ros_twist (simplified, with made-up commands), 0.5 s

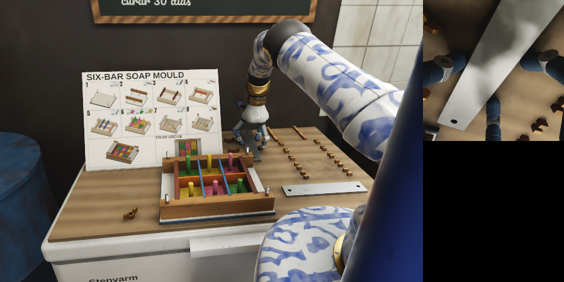R 670 43 873, 0 0 -100, -12 -99 0, 64, tips 0 -41 142, 34 20 142, -35 20 142. Base. Camera -184 301 1336, 88 -11 -46, -12 -99 1

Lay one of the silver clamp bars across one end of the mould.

twist: {linear: {x: 0.001, y: 0.000, z: -0.010}, angular: {x: 0.00, y: 0.00, z: 0.00}}
gripper: {position: 0.051}
thumb: {thumb_x: 0.000, thumb_y: -0.002, thumb_z: 0.003}
index: {index_x: -0.015, index_y: -0.008, index_z: -0.014}
middle: {middle_x: 0.014, middle_y: -0.007, middle_z: -0.014}
cmd_vel: {linear: {x: 0.000, y: 0.000}, angular: {z: 0.000}}
